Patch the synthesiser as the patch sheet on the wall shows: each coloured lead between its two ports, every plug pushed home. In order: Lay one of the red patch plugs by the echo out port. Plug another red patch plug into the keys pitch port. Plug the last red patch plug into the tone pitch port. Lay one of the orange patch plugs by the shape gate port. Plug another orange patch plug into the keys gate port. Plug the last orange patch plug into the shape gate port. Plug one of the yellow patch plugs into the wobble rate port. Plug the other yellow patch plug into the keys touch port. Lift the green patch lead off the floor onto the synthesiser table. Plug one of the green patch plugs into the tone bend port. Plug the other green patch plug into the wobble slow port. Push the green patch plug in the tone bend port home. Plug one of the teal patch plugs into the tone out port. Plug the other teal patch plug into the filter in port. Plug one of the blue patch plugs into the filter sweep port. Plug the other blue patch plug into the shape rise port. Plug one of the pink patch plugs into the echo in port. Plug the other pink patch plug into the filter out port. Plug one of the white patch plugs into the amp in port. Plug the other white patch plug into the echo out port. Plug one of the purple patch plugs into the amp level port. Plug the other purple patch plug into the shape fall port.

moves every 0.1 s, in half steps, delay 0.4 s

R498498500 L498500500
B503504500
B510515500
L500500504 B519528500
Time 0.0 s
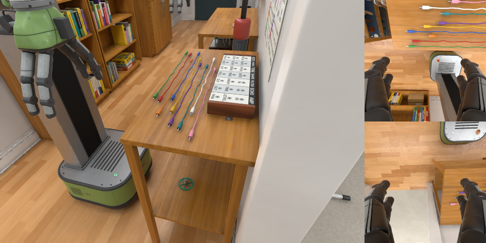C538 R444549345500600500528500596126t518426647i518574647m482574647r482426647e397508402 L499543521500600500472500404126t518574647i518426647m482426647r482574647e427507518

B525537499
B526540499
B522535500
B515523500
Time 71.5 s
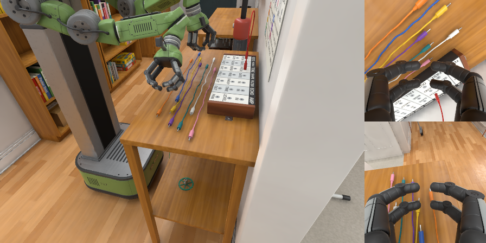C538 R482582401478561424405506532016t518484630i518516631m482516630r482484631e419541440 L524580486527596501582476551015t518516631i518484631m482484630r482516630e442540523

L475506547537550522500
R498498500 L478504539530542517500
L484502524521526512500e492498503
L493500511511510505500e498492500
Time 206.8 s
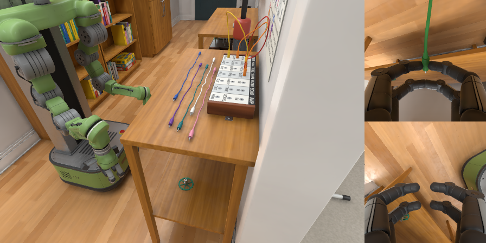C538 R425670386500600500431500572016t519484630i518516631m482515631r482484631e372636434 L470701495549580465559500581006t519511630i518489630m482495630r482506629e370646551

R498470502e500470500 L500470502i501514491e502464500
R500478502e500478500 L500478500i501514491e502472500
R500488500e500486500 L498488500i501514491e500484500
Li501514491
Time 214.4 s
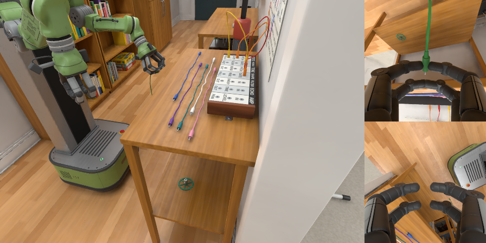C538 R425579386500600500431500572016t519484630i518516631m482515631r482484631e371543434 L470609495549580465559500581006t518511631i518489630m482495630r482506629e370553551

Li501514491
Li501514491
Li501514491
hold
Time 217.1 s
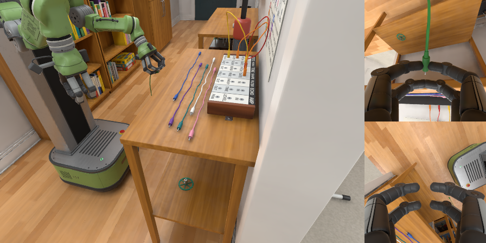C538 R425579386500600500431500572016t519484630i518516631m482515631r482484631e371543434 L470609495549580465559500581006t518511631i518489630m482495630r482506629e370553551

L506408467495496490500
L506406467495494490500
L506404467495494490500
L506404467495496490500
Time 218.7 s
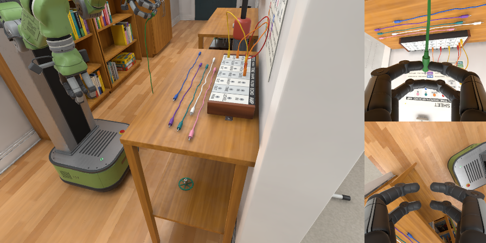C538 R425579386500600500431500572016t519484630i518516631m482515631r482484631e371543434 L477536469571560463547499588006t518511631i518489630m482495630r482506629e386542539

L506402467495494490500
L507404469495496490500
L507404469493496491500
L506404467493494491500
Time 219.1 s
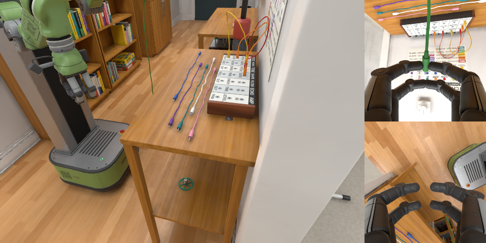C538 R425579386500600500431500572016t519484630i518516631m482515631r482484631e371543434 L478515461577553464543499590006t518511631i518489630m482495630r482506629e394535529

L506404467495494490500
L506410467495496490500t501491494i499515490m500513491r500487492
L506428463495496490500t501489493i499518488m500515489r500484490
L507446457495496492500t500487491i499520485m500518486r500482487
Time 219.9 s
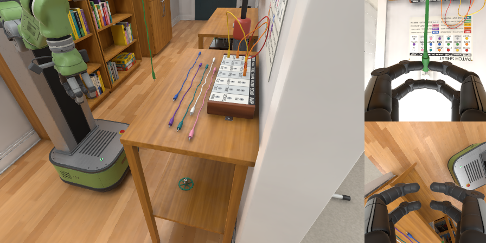C538 R425579386500600500431500572016t519484630i518516631m482515631r482484631e371543434 L482476445585541467536500593005t519511630i518489630m482495629r482506629e405514506

L510500443498496498500
L510500443500496498500
L510498443500496500500
L510498443498496500500
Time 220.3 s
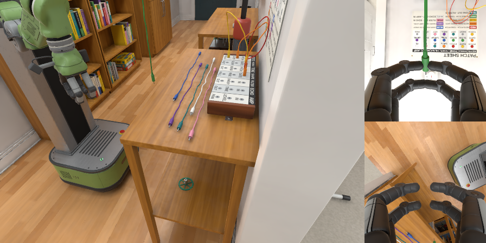C538 R425579386500600500431500572016t519484630i518516631m482515631r482484631e371543434 L485473432587540471532500595005t519510630i518489630m482495629r482505629e406506497

L510498445498496498500
L511500449500496498500
L507500457
L504500467498498500500
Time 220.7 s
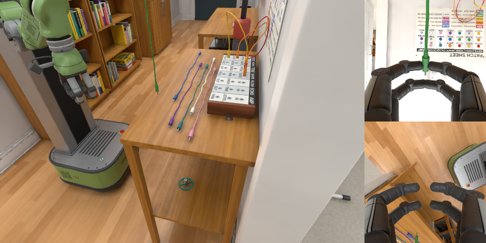C538 R425579386500600500431500572016t519484630i518516631m482515631r482484631e371543434 L488473419588540474528500596005t518510630i518489630m482495629r482505629e407500489

L502500484
Lt500484488i499526480m500523481r500477482
Lt500487491i499521485m500518486r500482487
Lt500491494i499516490m500513491r500487492
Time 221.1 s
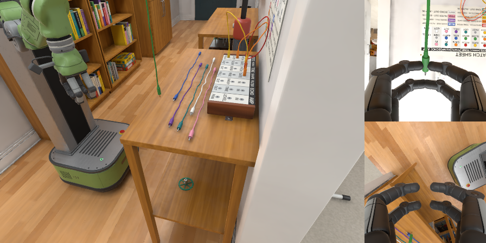C538 R425579386500600500431500572016t519484630i518516631m482515631r482484631e371543434 L490473408589539477525500597005t518510630i518489630m482495629r482505629e408492482

Lt501492495i499514491m500511492r500489493
Li499514491
Lt500492495i499514491
L496496504
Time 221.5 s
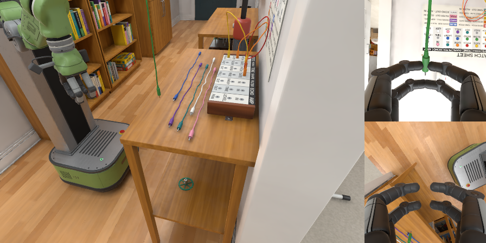C538 R425579386500600500431500572016t519484630i518516631m482515631r482484631e371543434 L490473407589539477525500597005t518511630i518489630m482495629r482505629e408490481

hold
hold
hold
hold
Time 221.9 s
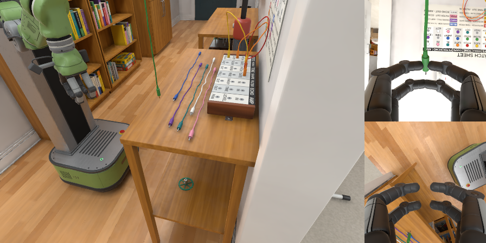C538 R425579386500600500431500572016t519484630i518516631m482515631r482484631e371543434 L490474406589539477525500597005t519511630i518489630m482495629r482505629e408491481

hold
hold
hold
hold
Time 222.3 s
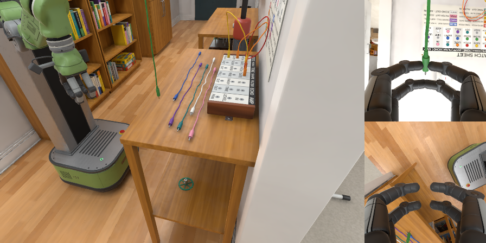C538 R425579386500600500431500572016t519484630i518516631m482515631r482484631e371543434 L490473407589539477525500597005t518511630i518489630m482495629r482505629e408491481

hold
hold
hold
hold
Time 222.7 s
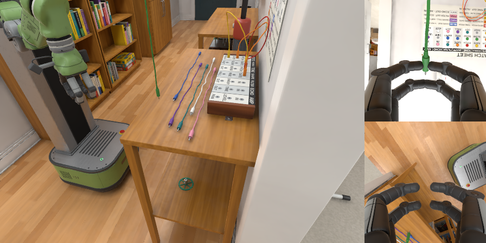C538 R425579386500600500431500572016t519484630i518516631m482515631r482484631e371543434 L490473407589539477525500597005t518511630i518489630m482495629r482505629e408490481

L501510510500496500500
L504522518500492500500
L509532525500488502500
L512540535500486504500
L513544547500482504500
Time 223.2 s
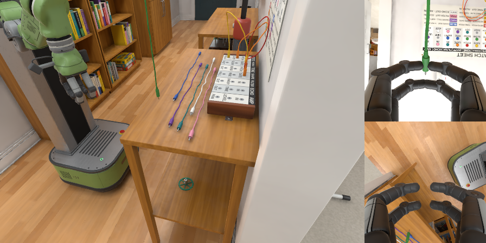C538 R425579386500600500431500572016t519484630i518516631m482515631r482484631e371543434 L490473407589539477525500597005t518511630i518489630m482495629r482505629e408490481

L514546559500478504500
L518546572501474506500t500491494i499515490m500513491r500488492
L519548584501472506500t500489493i499518488m500516489r500485490
L518548589499472508500t500487491i499521485m500518486r500482487
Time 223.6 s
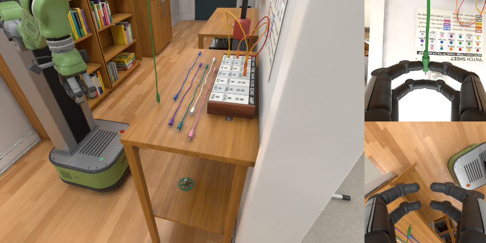C538 R425579386500600500431500572016t519484630i518516631m482515631r482484631e371543434 L492480411590541484517500599005t518511630i518489630m482495629r482505629e409494482

L520548590499470508500t500485490i499523483m500521484r500480485
L520548590501468508500t500484488i499525480m500523481r500478482
L520550588501470508500t501482487i499527478m500525479r500476480
L515552587499470508500i499527478
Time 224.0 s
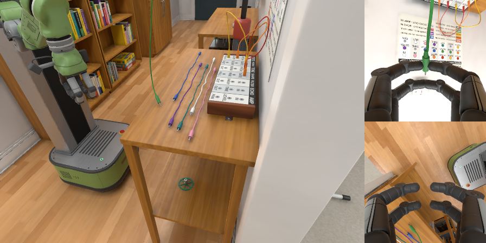C538 R425579386500600500431500572016t519484630i518516631m482515631r482484631e371543434 L496491426590544500499501600006t518511630i518489630m482495629r482505629e410502486

L513556585497470508500i499527478
L513558585497468510500t499483487i499527478
L513560583495470511500
L513560581495470509500
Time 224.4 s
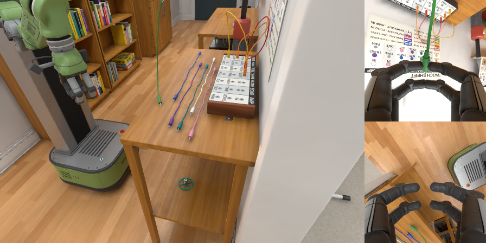C538 R425579386500600500431500572016t519484630i518516631m482515631r482484631e371543434 L501502446585549519478501598005t518511630i518489630m482495629r482505629e412508492

L513562581495470509500t499484488i499525480m500523481r500477482
L511562581495470511500t500484488i499526479r500477481
L511562581495470511500t500486490i499524482m500522483r500479484
L511562579493472509500t501487492i499522485m500519486r500481487
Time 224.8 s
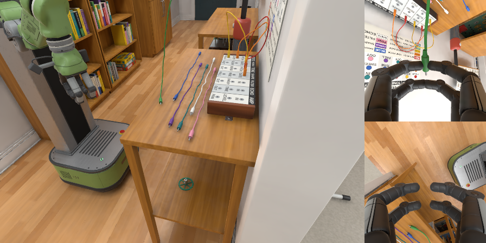C538 R425579386500600500431500572016t519484630i518516631m482515631r482484631e371543434 L504515464575555535457501590005t519510630i518489630m482495629r482505629e415513498

L510566577493474509500t500488492i499521485r500482487
L510568575491474509500t500492495i499516490m500513491r500487492
L508570574491474509500t500493495i499514491m500512492r500489493
L508570572489476509500i499514491
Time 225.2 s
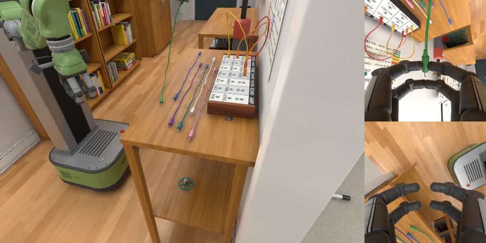C538 R425579386500600500431500572016t519484630i518516631m482515631r482484631e371543434 L507529482562562548438501579004t518510630i518489630m482495629r482505629e418517504

L508572572489478507500i499514491
L508572572489478507500
L506572572489478507500
L506572570489478507500t499491495i499515490m500513491r500487492
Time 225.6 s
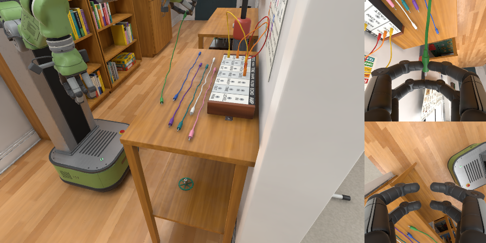C538 R425579386500600500431500572016t519484630i518516631m482515631r482484631e371543434 L509544498548569555424501565005t519511630i518490630m482495629r482505629e422521511

L507570564489480507500t499492495i499513491m500512492r500489493
L506568558487482507500t500490494i499516489m500514490r500486491
L503568550487484505500t500488493i499519487m500517488r500484489
L503568544488486503500t500486491i499521484m500519485r500481486
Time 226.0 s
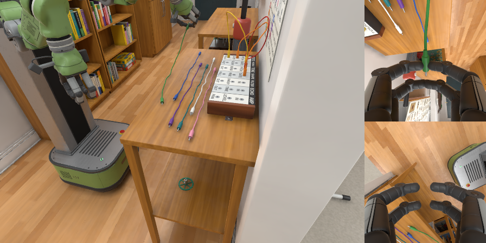C538 R425579386500600500431500572016t519484630i518516631m482515631r482484631e371543434 L510560513534576556414501551005t519511630i518490630m482495629r482505629e424525518

L502566540488488503500t500484489i499524482m500522483r500479484
L502562536486490504500t500483487i499526479m500524480r500477481
L502560534486492504500t500482487i499527478m500525479r500476480
L501552530490494503500
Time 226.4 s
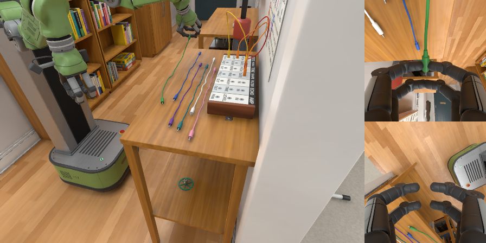C538 R425579386500600500431500572016t519484630i518516631m482515631r482484631e371543434 L512576526522582553407500538005t519511630i518490630m482495629r482505629e428528524

L501544524492494503500
L500536518494498501500
L502530514496500500500
L501524512496500500500t500484488i499526479m500523481r500477482
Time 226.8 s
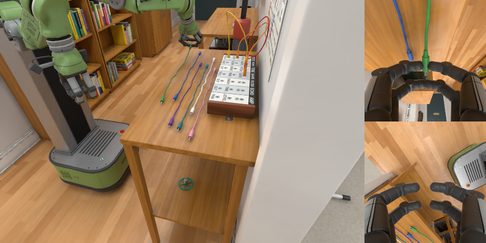C538 R425579386500600500431500572016t519484630i518516631m482515631r482484631e371543434 L512591533515587547405500530005t518511630i518489630m482495629r482505629e430531529

L501516508t500487491i499521485m500518486r500482487
L498508504t500491494i499516489m500513491r500487491
Lt501492495i499514491m500511493r500489493
Lt501490494i499517489m500514490r500486491
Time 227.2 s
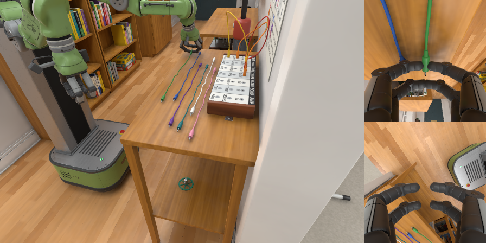C538 R425579386500600500431500572016t519484630i518516631m482515631r482484631e371543434 L513600537512589544404499528005t518510630i518489630m482495629r482505629e432532531

Lt500488493i499519487m500517488r500484489
Lt500486491i499521484m500519485r500481486
Lt499484489i499524482m500522483r500479484
Lt500483487i499526479m500524480r500477481
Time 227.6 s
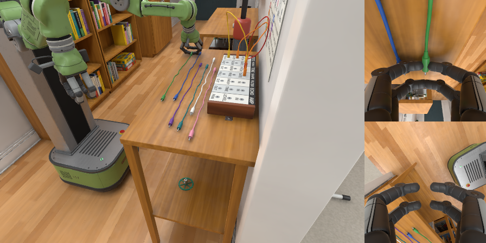C538 R425579386500600500431500572016t519484630i518516631m482515631r482484631e371543434 L513602538512590542404499528005t518511630i518489630m482495629r482505629e432533532

Lt500482487i499527478m500525479r500476480
hold
hold
hold
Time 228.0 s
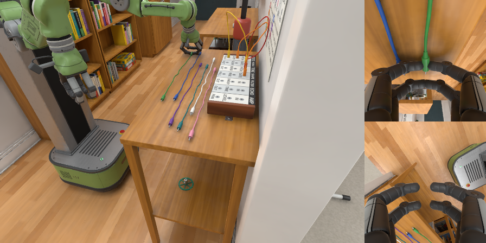C538 R425579386500600500431500572016t519484630i518516631m482515631r482484631e371543434 L513602538512590542404499528005t519511630i518489630m482495629r482505629e432533532

hold
hold
Lt499488492i500519487m500517487r500483488
Lt500497499i500505498m500505498r500495498
